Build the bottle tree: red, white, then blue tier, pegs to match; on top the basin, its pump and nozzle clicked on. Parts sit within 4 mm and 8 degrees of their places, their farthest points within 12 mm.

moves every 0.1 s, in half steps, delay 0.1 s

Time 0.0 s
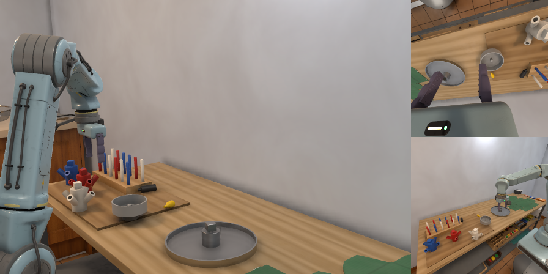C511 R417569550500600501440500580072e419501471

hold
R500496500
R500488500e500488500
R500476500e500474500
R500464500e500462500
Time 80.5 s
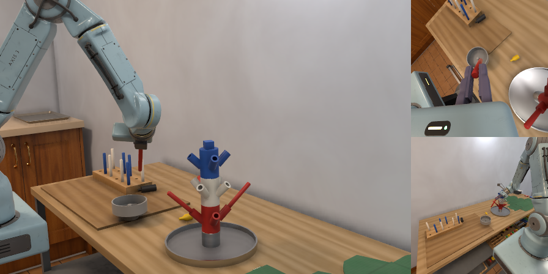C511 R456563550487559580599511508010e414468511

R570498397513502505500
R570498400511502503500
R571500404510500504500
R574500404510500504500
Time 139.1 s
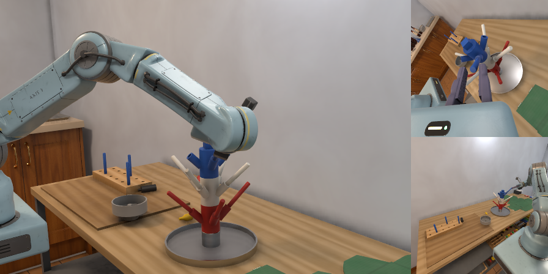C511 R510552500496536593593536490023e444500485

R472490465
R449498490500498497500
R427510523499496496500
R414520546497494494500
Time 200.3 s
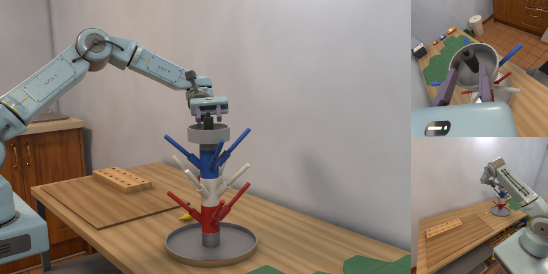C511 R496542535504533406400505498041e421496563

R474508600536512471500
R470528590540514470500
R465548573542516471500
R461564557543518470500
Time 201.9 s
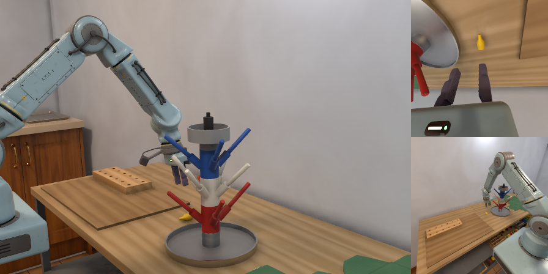C511 R478601573518598497450512586036e422488552

R510566507517510498500
R507542504
R506520503
hold
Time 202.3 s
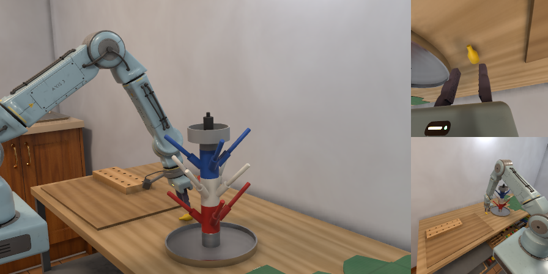C511 R480615575519598509457500590036e431497550

hold
hold
R503514500500496500500
R504528502500494500500
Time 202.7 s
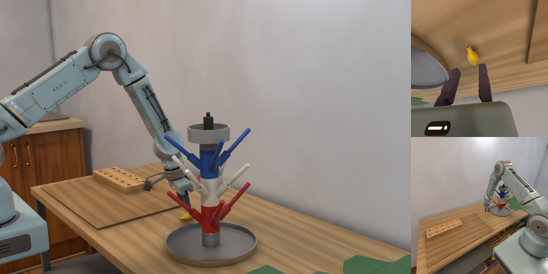C511 R480617575519598509457500590036e432497550

R508538503
R508538503
R506532500
R507522499
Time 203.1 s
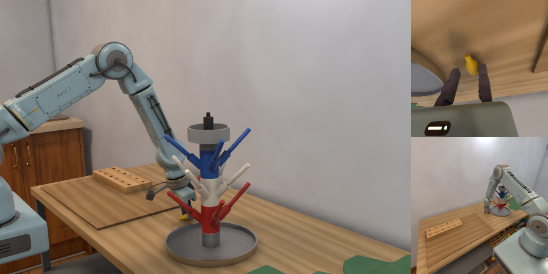C511 R482625575519598509455500589036e436503551

hold
hold
R499500499500498500464
hold
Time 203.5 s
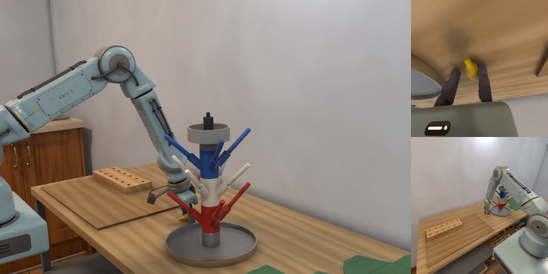C511 R483626575519598509454500589036e437506551

R500500500
hold
hold
hold
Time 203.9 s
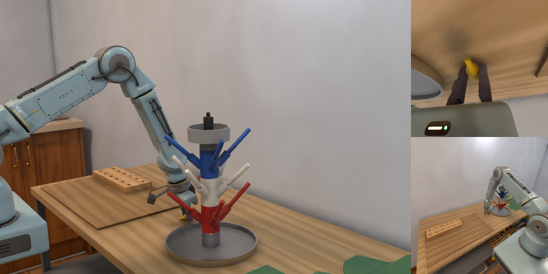C511 R482626575519598509454500589021e437506551

hold
hold
R500484500
R497464497
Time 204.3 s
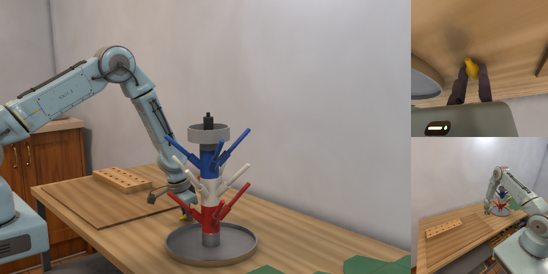C511 R482626575519598509454500589021e437506551

R489438491
R479418487
R467402477
R457398469
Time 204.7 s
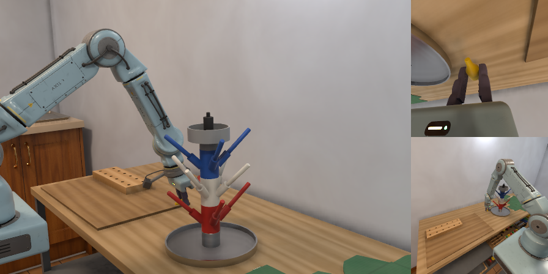C511 R479611573519598509454500589021e432495547

R453394462
R449394458
R447396454501502501500
R449400452504504502500
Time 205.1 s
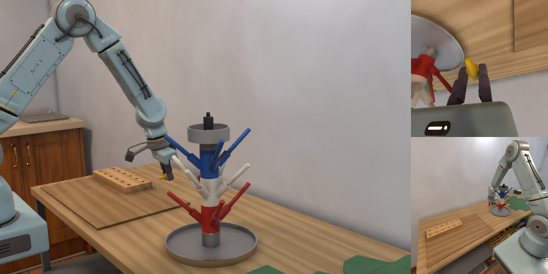C511 R468588564519598510454500589021e416475537

R450404451513514505500
R451406452522526509500
R459412454531534512500
R464416457534538515500
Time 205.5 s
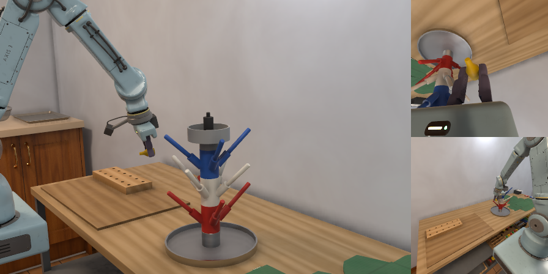C511 R457566553517597519468487594021e398461521

R468420458535540519500
R474424458536540521500
R480426459538540525500
R485426456538540528500
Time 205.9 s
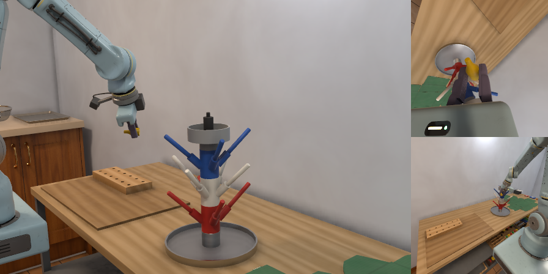C511 R451549544513591539500460592021e382455509

R494428456536540529500
R504430458536538532500
R515434458536536535500
R528438457535536536500
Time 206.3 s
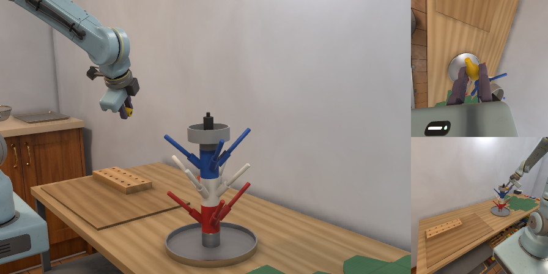C511 R449533534508580560537442572021e374453505

R542446463533532537500
R554454467535530539500
R568466476535528542500
R577472482533528543500
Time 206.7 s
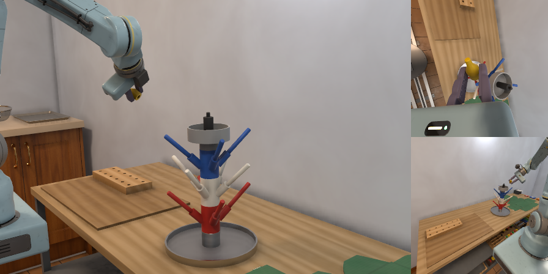C511 R459522527504564577569442544021e382455502

R585482490532524544500
R589488495532522544500
R596498502532520547500
R597504506530518546500
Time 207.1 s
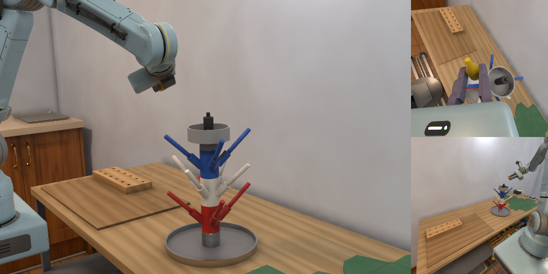C511 R477518525501545589591462518021e401461497

R600514512527514543500
R599524516525510540500
R579538516519508532500
R552546514514506523500
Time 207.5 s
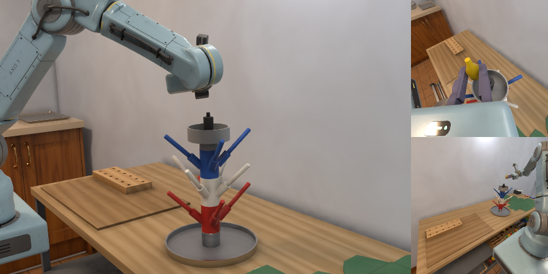C511 R498521527498526596599491505021e423475494

R527544508507504513500
R511538503
R501520501500500500500
R500506500
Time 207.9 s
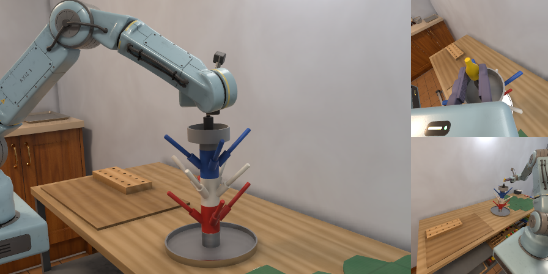C511 R503529528498522598600499502021e432483494

hold
hold
R500510500501500501500
R503522500
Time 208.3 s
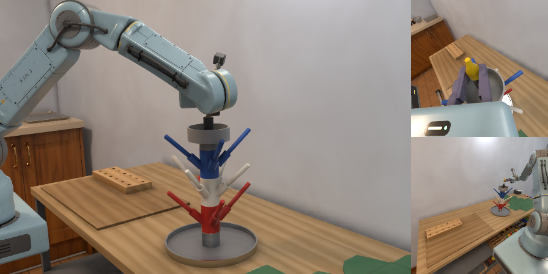C511 R503531528498521598600499502021e433483493

R503522500
R500518500
R499514499
R500514500
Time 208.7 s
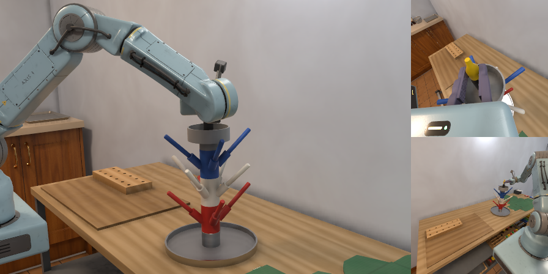C511 R503534528498521598600499502021e434485493

R501512499500500500500
hold
hold
hold
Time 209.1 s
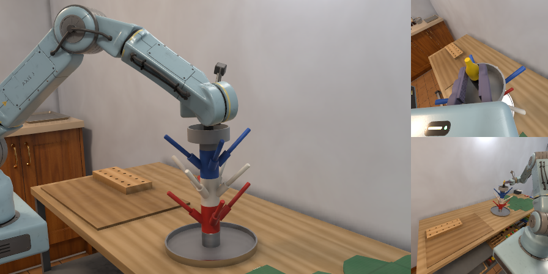C511 R503535528498520598600499502021e435486493

R500510500
R499518501499500501500
R500522500
R500528500
R503532500497500500500
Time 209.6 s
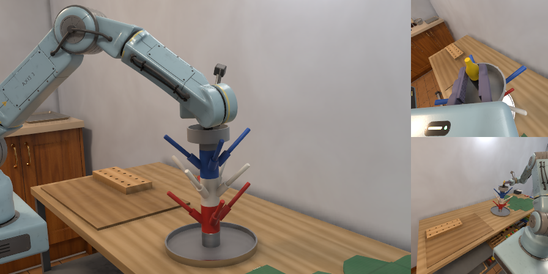C511 R503536529498519598600499502021e435486493

R503530500
R503530500
hold
hold
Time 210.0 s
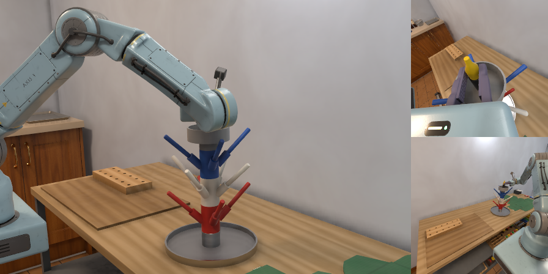C511 R503537529498517598600500502022e436487492

R500524500
R500522500
R500514500497500500500
R500506500500500500500
R499504501
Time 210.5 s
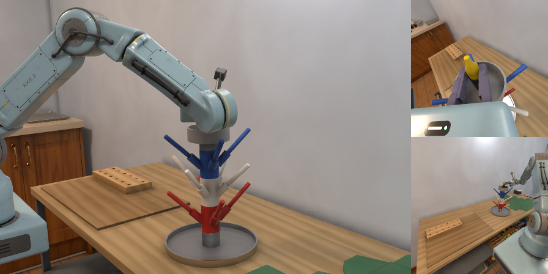C511 R503538528498517599600499502021e436487492

R499504501500500500515
hold
hold
hold
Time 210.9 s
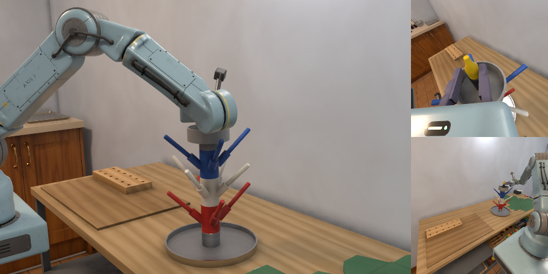C511 R503538529498517599600499502036e436487492

R500502497
R503500483
R506496466
R508488442
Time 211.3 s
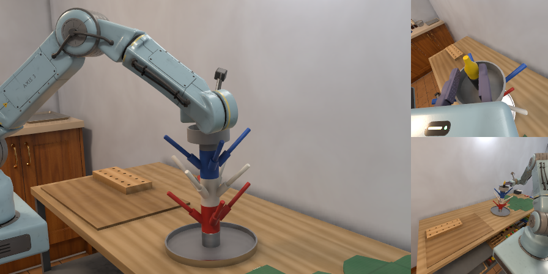C511 R504537526498517599600499502036e436487491

R507480427
R510468415
R513458415
R511464434
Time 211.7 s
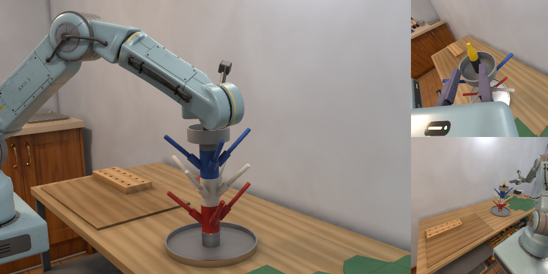C511 R506532510498517598600500502036e436489483

R507476458
R505488482500500500500
hold
hold
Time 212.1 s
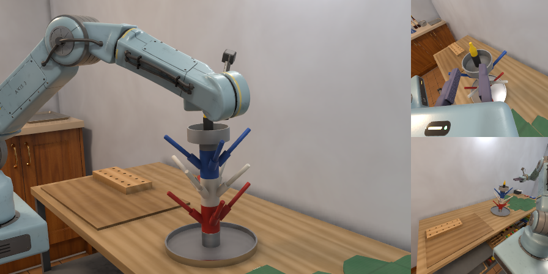C511 R507527501498517598600500502036e435491477

hold
R497502511497500500500
R494506523492500500500
R492512538483500500500
R492516547475500499500
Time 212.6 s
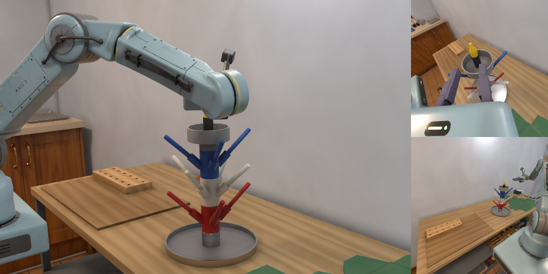C511 R507528504498520598600500502036e435490479

R490518554472500499500
R490518551475500499500
R495516541486500500500
R498512530494500500500
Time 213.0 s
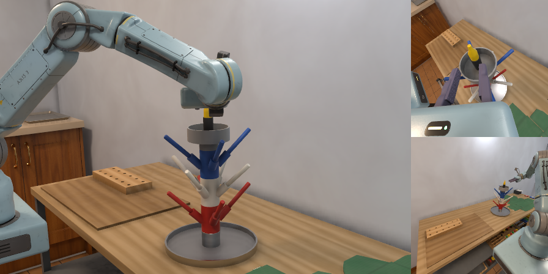C511 R505532515498538592600499502036e432484490

R500508514
hold
hold
hold
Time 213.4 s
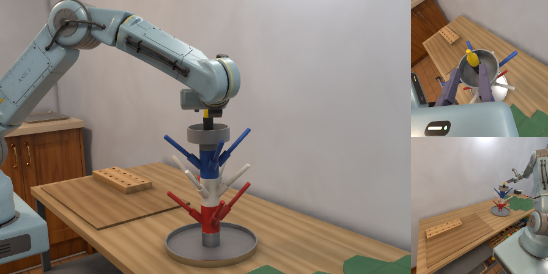C511 R504533519498541591600499502036e432483493

R500506514
R498514530
R499516537
R498514532
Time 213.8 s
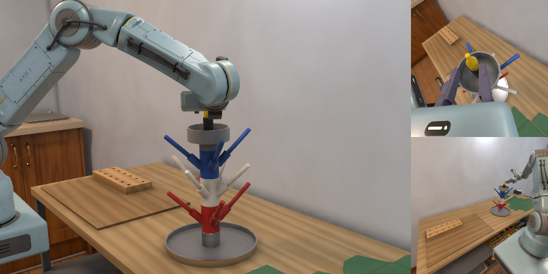C511 R504535523498541591600499502036e432483494

R497510520
R494504511
hold
hold
